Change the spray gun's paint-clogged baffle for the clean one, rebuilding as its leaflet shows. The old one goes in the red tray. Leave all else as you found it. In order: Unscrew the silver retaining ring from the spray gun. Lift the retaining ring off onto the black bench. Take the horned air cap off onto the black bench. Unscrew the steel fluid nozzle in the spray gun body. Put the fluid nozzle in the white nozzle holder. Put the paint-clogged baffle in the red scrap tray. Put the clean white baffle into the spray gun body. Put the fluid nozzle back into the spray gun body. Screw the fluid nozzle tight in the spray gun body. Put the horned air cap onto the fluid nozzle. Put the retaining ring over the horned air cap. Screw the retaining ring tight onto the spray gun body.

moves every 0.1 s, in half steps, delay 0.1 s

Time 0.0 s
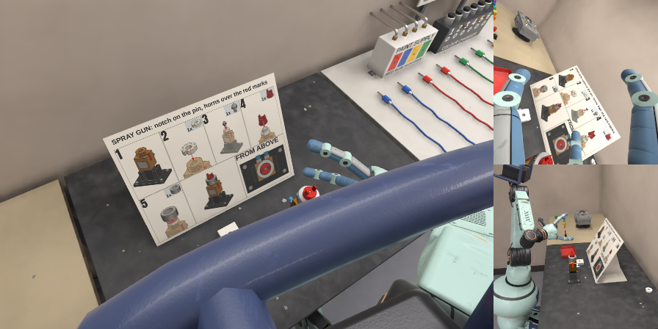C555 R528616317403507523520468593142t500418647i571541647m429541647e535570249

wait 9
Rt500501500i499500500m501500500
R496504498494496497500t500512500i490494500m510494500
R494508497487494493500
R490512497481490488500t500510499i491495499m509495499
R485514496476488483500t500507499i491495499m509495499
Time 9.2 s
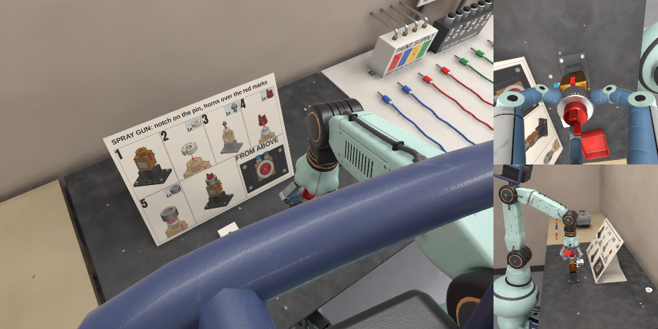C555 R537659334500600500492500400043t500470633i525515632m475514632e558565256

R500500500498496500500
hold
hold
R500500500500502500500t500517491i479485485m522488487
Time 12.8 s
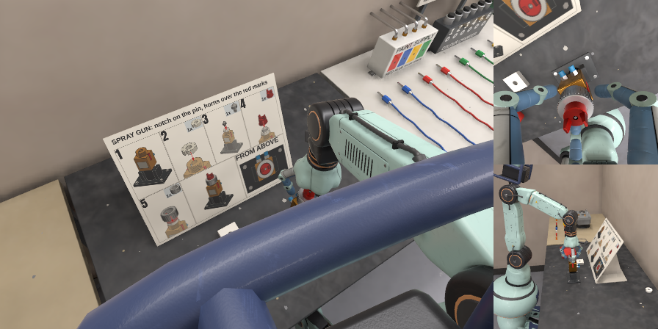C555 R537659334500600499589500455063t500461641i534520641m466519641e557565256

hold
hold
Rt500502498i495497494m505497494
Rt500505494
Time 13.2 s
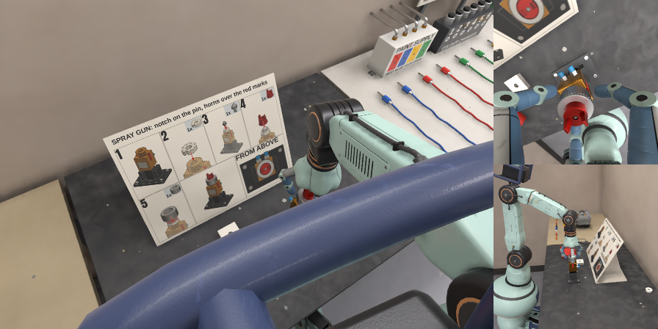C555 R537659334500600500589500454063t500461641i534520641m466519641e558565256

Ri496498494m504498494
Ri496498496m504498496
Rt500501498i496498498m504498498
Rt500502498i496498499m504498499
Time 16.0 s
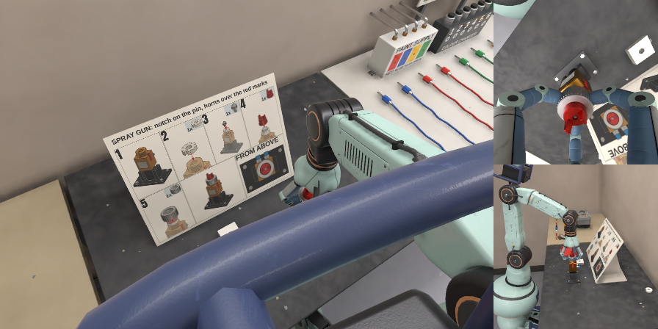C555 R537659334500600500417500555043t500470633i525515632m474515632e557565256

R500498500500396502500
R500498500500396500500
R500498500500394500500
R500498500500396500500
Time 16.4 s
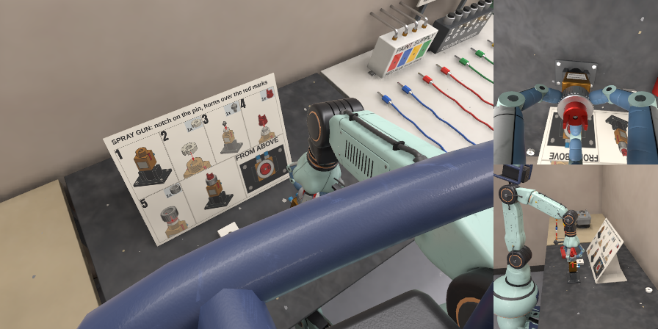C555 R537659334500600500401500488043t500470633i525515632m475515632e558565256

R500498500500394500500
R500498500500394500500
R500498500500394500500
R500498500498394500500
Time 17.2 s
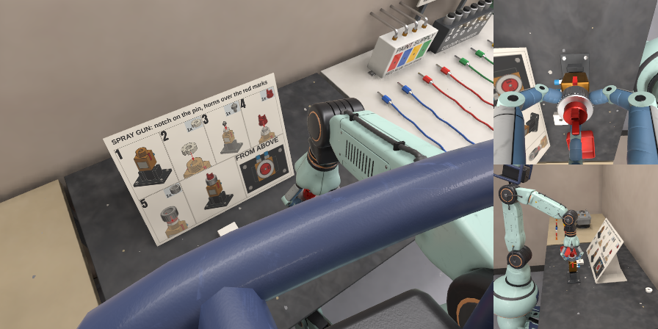C555 R537658334500600500501500400043t500470633i525515632m475515632e558565256

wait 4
R500496500
hold
hold
Rt500508496i488493494m512494494
R500496500500502500500t500499500i499500500m501500500
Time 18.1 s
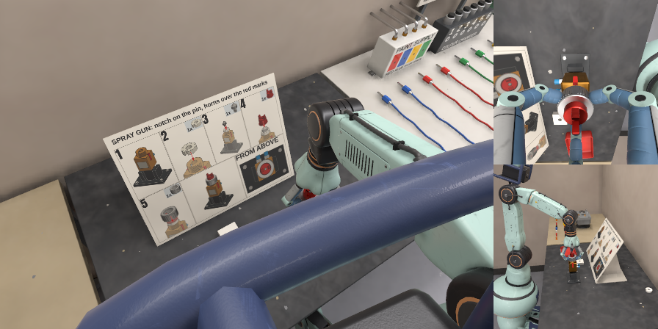C555 R537658334500600500502500400043t500470633i525514632m475515632e558565256

Rt500498500i501501500m498501500
R500498500500508500500t500496501i503502501m497502501
R500500500500546500500t500494505i508505508m492504508
R500500500500584500500t500493507i508505510m492504510
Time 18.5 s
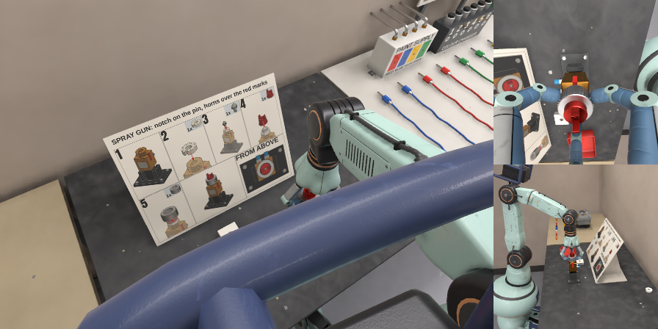C555 R537658334500600500494500400050t500466634i528516634m472517634e558565256

R500500500500600500500t500496505i505503506m495502506
R500500500500604500500t500500502i500500501m500500501
R500500500500604500500t500501500
R500500500500604500500
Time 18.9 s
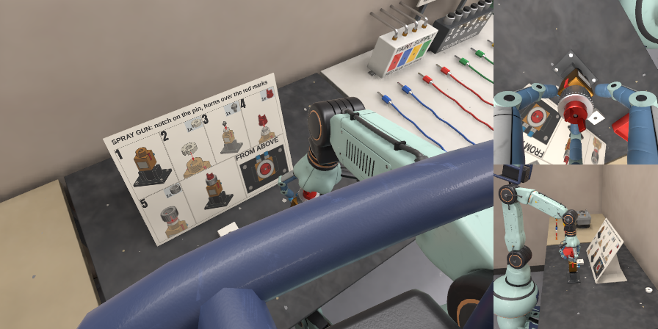C555 R537658334500600500427500432062t500462641i534520641m466520641e558565256

R500500500500604500500t500499500
R500500500500604500500
R500500500500606500500
R500500500500604500500
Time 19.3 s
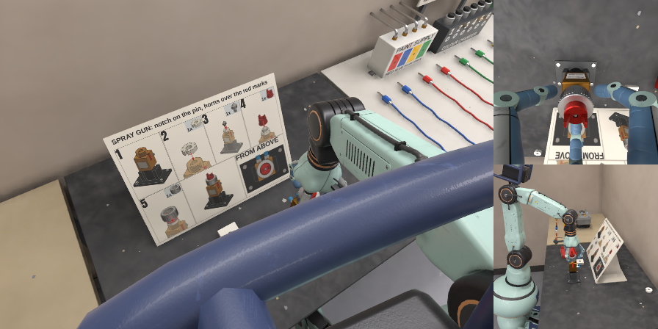C555 R537658334500600501400500505062t500462641i534520641m466520641e558565255

R500500500498604500500
R500500500498602500500
R500500500500602500500
R500500500502604500500
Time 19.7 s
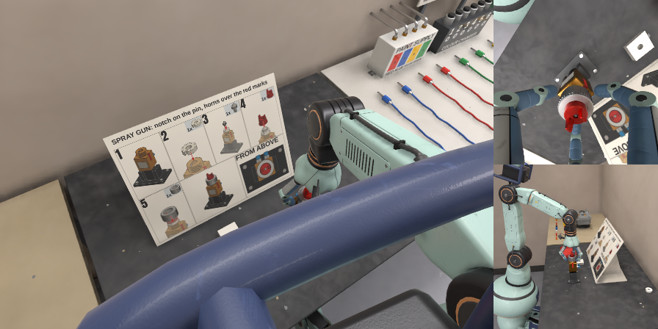C555 R537658334500600500434500575062t500461641i534520641m466520641e557565256

R500500500500604500500
R500500500500604500500
R500500500500604500500
R500500500500604500500
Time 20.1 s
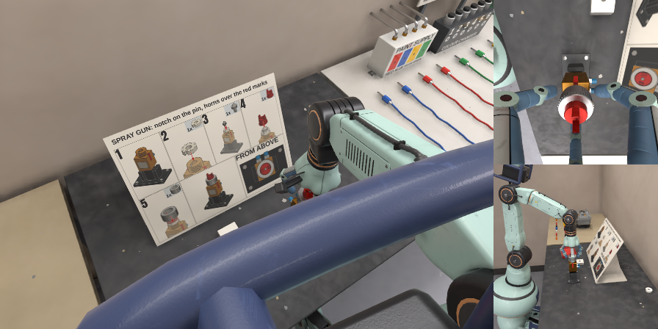C555 R537658334500600500508500600062t500461641i534520641m466520641e558565256

R500500500500606500500
R500500500500604500500
R500500500500604500500
R500500500500604500500
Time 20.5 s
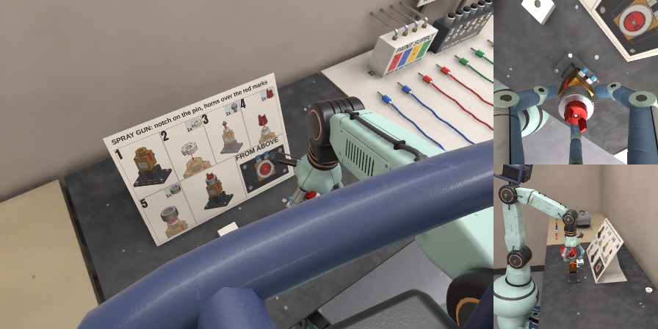C555 R537658334500600500570500571062t500461641i534520641m466520641e558565256

R500500500500606500500
R500500500500604500500
R500500500500604498500
R500500500500596498500
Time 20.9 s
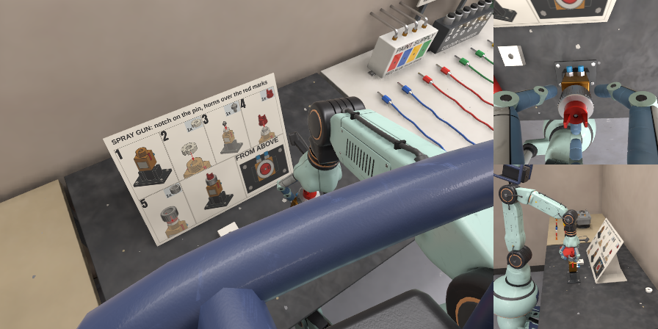C555 R537658334500600500599500489062t500461641i534520641m466520641e557565256

R500500500502560500500
hold
R500500500500502500500
hold
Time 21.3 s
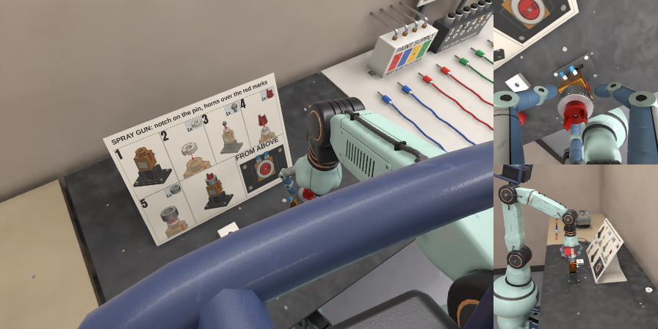C555 R537658334500600500589500454062t500461641i534520641m466520641e558565255

Rt500502498i496498494m504497494
Rt500505494
Ri496498494m504498494
R500502500i496498496m504498496
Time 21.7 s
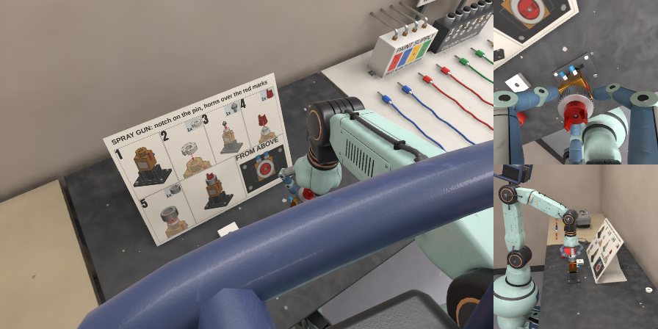C555 R537658334500600500589500454055t500464638i530518637m470517637e558565256

Ri496497497m504498497
Rt500501499i496497499m504498499
Rt500502498i501500500m499500500
Rt500503498i501501500
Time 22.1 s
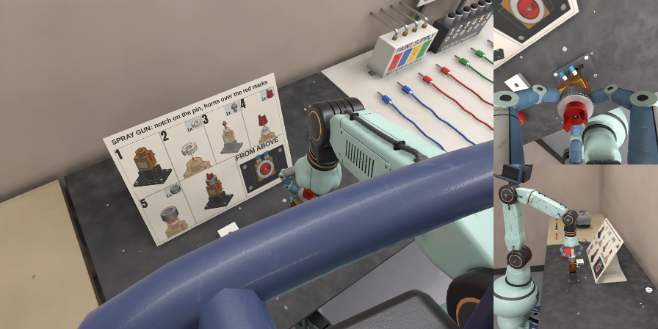C555 R538658334500600500589500454048t500467634i527515633m473516633e557565256

Rt500504499
Rt500499501
Rt500505498i491495496m509495496
Rt500512495i483490491m518490491
R500500500500492500500t500517492i478487486m522487486
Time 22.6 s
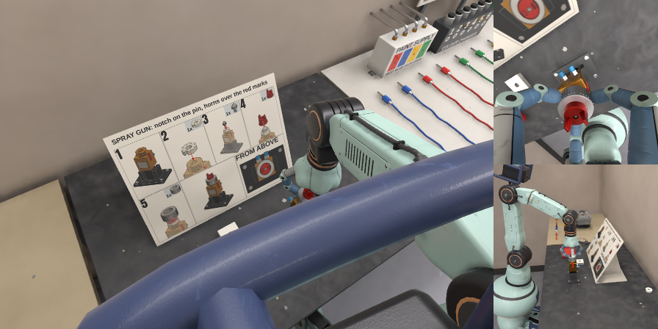C555 R537658334500600500589500454045t500470633i526515632m473515633e557565256

R500498500500456500500
R500498500500416500500m521489487
R500498500500398500500i480488487
R500498500500394500500
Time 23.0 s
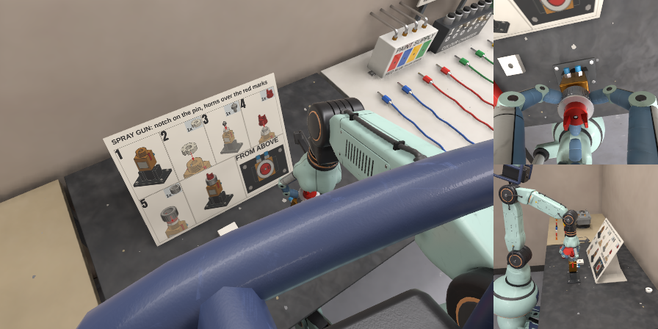C555 R537658334500600500600500495043t500471633i525515632m474514632e558565256

R500498500500394500500
R500498500500396500500
R500498500500396500500
R500498500500396500500
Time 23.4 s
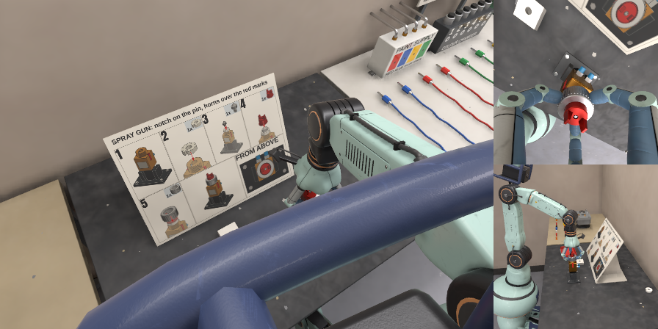C555 R537658334500600500579500561043t500471633i525515632m474514632e558565256

R500498500500394500500
R500498500500396500500
R500498500500396500500
R500498500500396500500
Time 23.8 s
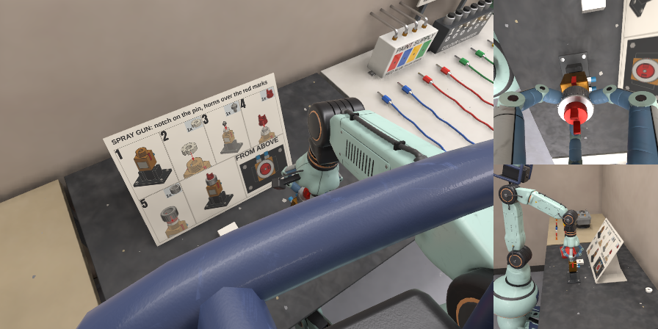C555 R537658334500600500511500599043t500471633i525515632m474514632e558565256

R500498500500394500500
R500498500500394500500
R500498500500396500500
R500498500500396500500
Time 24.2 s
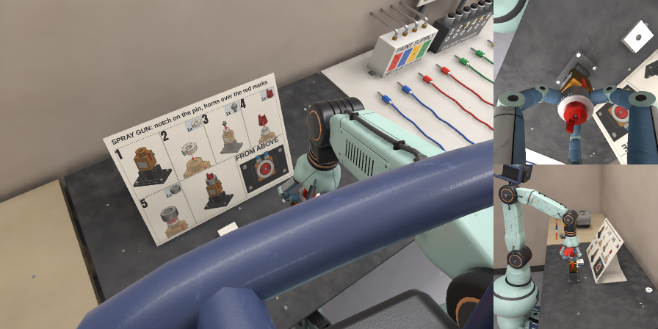C555 R537658334500600500429500570043t500471633i525514632m474514632e557565256

R500498500500396500500
R500498500500394500500
R500498500500396500500
R500498500500394500500
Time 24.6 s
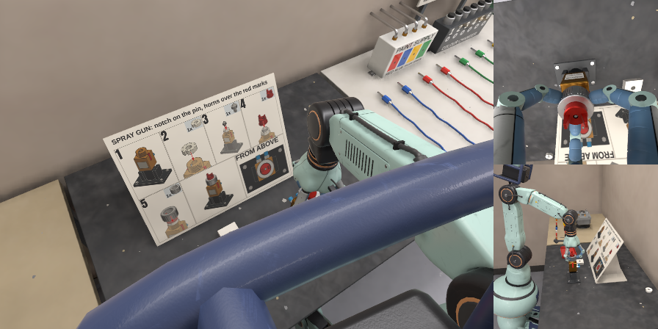C555 R537658334500600500400500499043t500471633i526514632m474514632e558565256

R500498500500394500500
R500498500500396500500
R500498500500396500500
R500498500498394500500
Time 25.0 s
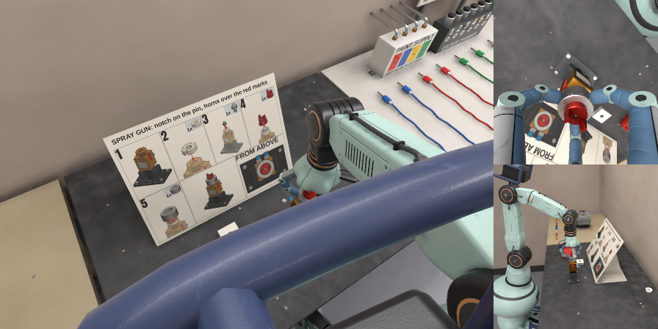C555 R537658334500600500431500427043t500471633i526514632m474514632e558565256

R500498500498394500500
R500498500500402502500
R500498500500440502500
R500498500500480500500
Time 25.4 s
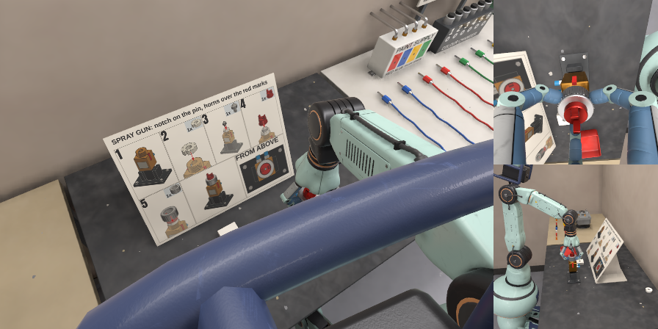C555 R537658334500600500493500400043t500471633i526514632m474514632e558565256

hold
hold
Rt500508497i489494495m511494495
R500498500500502500500t500501500i499500500m501500500
Rt500498500i501501500m498501500
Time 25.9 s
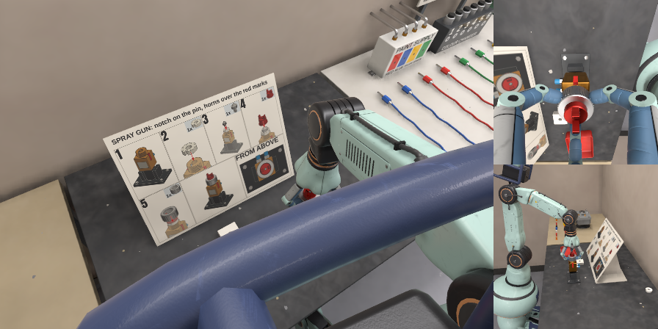C555 R537658334500600500502500400043t500471633i526514632m474514632e558565256

R500500500500508500500t500496501i503502502m497502502
R500500500500546500500t500493505i508505509m492504509
R500500500500584500500t500491507i509505510m492504509
R500500500498602500500t500495505i504503505m496502504
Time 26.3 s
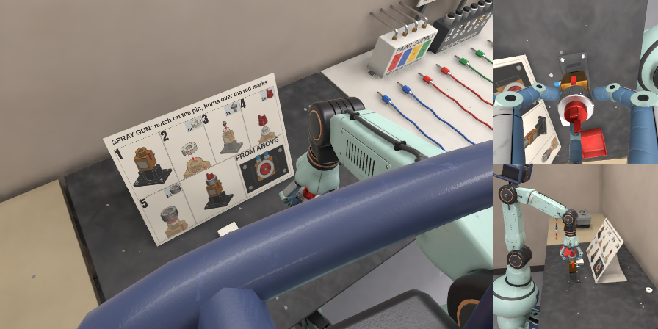C555 R537658334500600500477500403058t500464637i533519639m467518639e558565255

R500500500498604500500
R500500500500604500500i498499499m501500500
R500500500500604500500m501500500
R500500500500604500500
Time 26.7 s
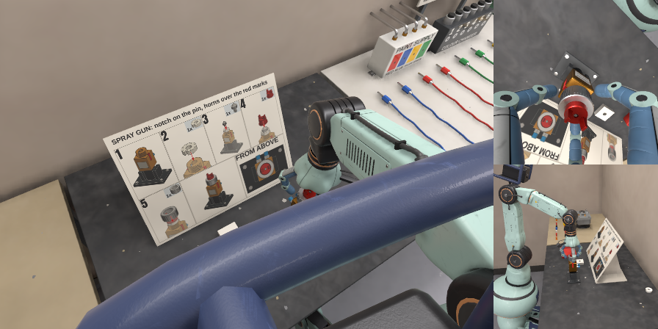C555 R537658334500600500415500448063t500461641i534520641m465519641e557565256

R500500500500604498500
R500500500500604498500
R500500500500604500500
R500500500500604500500
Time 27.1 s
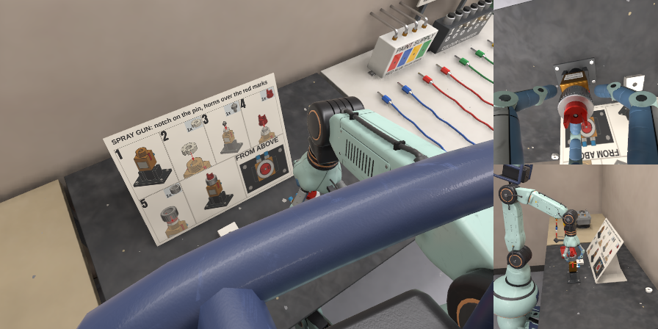C555 R537658334500600500403500525062t500461640i534520641m466519641e558565256

R500500500500606500500
R500500500500606500500
R500500500500604500500
R500500500500604500500
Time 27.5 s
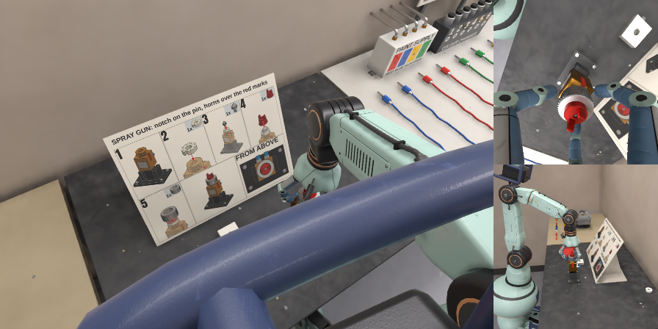C555 R537658334500600500451500587062t500461640i534520641m466519641e558565256

R500500500500604500500
R500500500500606500500
R500500500500604500500
R500500500502604500500
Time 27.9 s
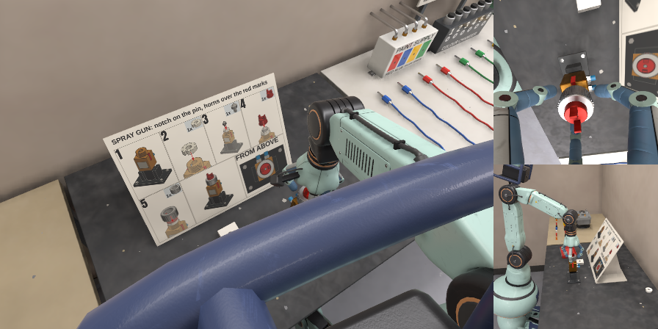C555 R537658334500600500527500596062t500461640i534520641m466519641e558565256

R500500500502606500500
R500500500500606500500
R500500500500604500500
R500500500500604500500
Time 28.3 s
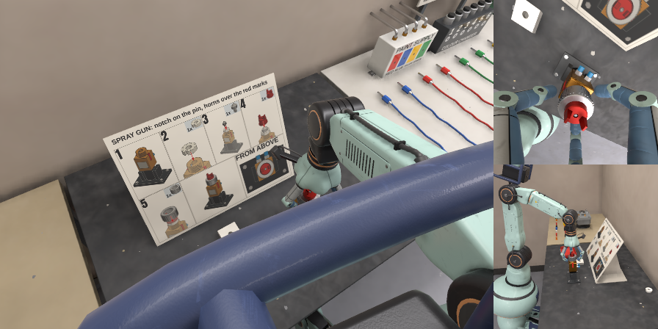C555 R537658334500600500583500556062t500461640i534520641m466519641e558565256

R500500500500604500500
R500500500500604500500
R500500500500596500500
R500500500500560500500
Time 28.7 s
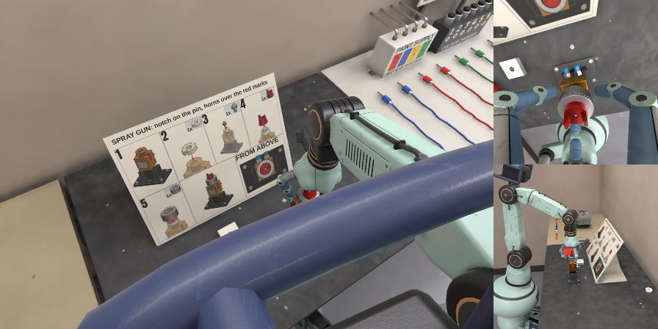C555 R537658334500600500598500479062t500461640i534520641m466519641e557565256

hold
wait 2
R500500500500500500500
Rt500502499i496497494m504498494
Rt500505494
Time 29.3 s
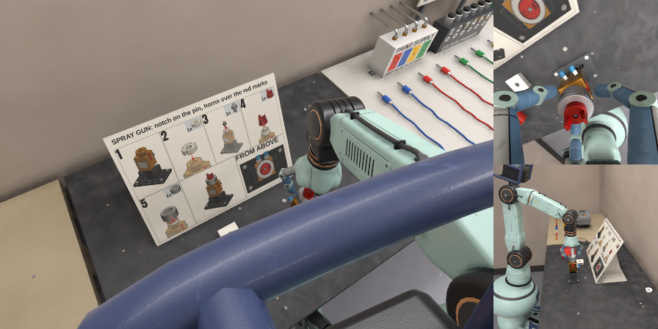C555 R537658334500600500589500454062t500461640i534520641m466519641e557565256

Rt500505495i496498494m504498494
Ri496498496m504498496
Rt500501499i496498498m505498498
Rt500501498i496498499m504498499
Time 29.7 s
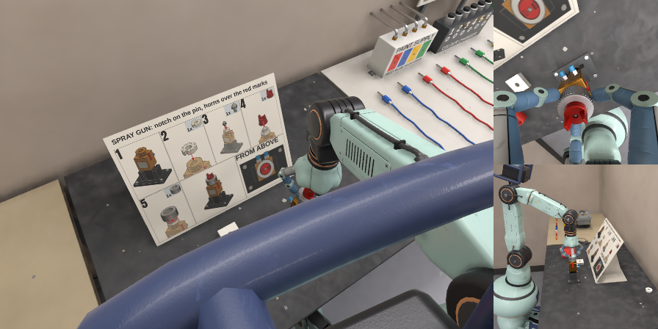C555 R537658334500600500589500454050t500466635i528516634m472516634e557565256

Rt500502498i501500500m499500500
Rt500503498i501501500
Rt500504499
hold
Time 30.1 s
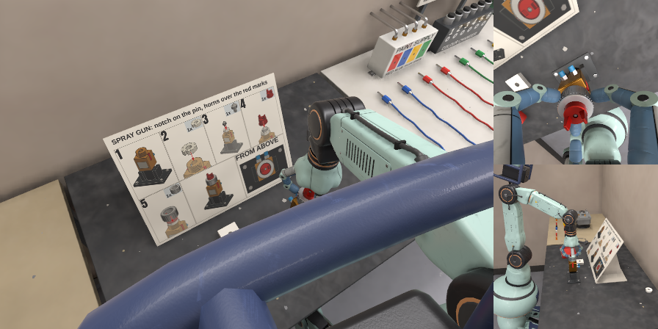C555 R537658334500600500589500454048t500468633i528516634m472516633e557565256

Rt500505498i492495496m508495496
Rt500511495i483490491m517490491
R500500498500492500500t500516492i478487486m522487486
R500498500500456500500
R500498500500416500500i479489487m521489487
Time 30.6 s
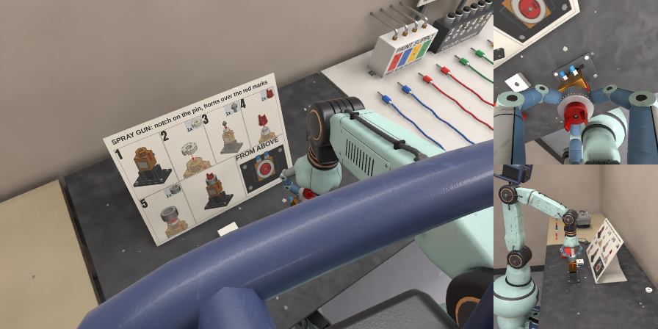C555 R537658334500600500590500457043t500471632i526514632m474514632e557565256

R500498500500400500500
R500498500500396500500
R500498500500394500500
R500498500500394500500
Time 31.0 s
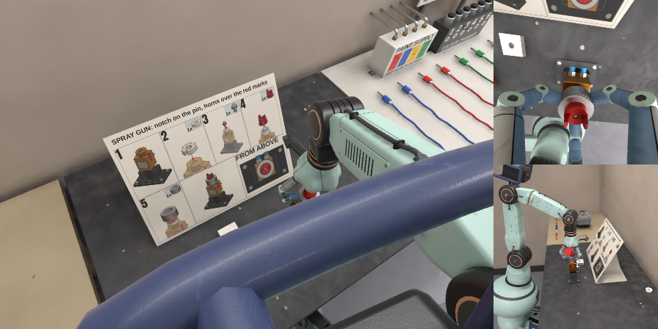C555 R537658334500600500597500525043t500471633i525515632m474514632e557565256

R500498500500394500500
R500498500500394500500
R500498500500396500500
R500498500500396500500
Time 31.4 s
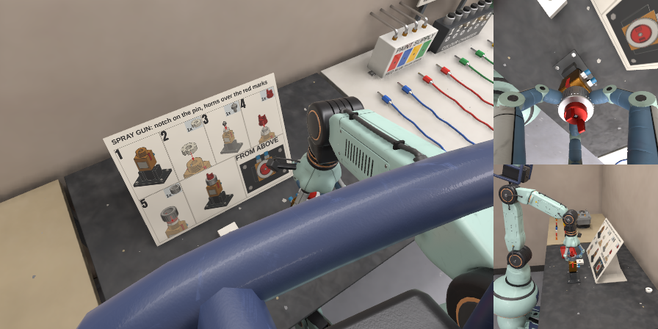C555 R537658334500600500549500587043t500471633i525515632m474514632e558565256

R500498500500394502500
R500498500500396502500i480488488
R500498500500396500500
R500498500500394500500
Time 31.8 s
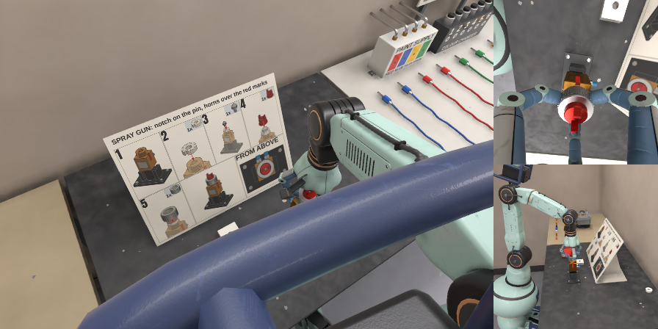C555 R537658334500600500472500596043t500471633i526515632m474514632e558565256

R500498500500396500500
R500498500500394500500
R500498500500396500500
R500498500500396500500
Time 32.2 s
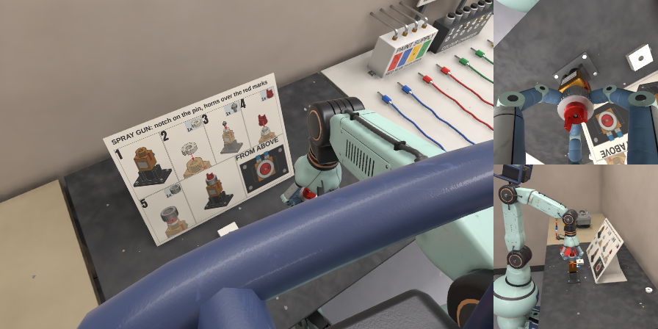C555 R537658334500600500411500546043t500471633i526514632m474514632e558565256

R500498500500394500500
R500498500500394500500
R500498500500396500500
R500498500500396500500
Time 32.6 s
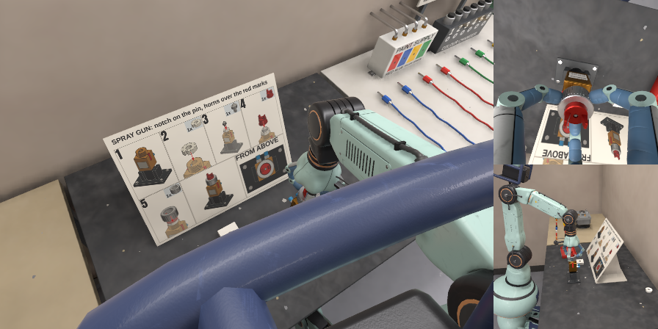C555 R537658334500600500405500469043t500471633i526514632m474514632e558565255

R500498500498396500500
R500498500498394500500
R500498500500394500500
R500498500500402500500
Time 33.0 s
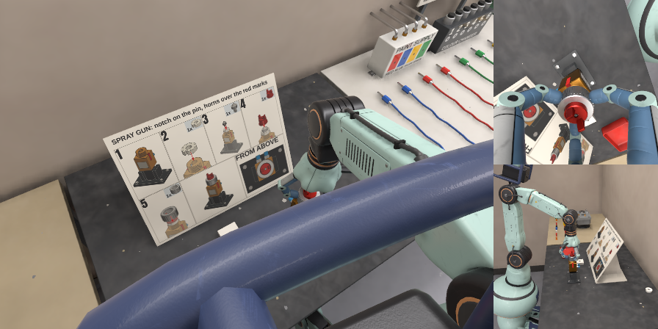C555 R537658334500600500456500410043t500471633i526514632m474514632e557565256

R500496500500440500500
R500494500500478500500
hold
hold
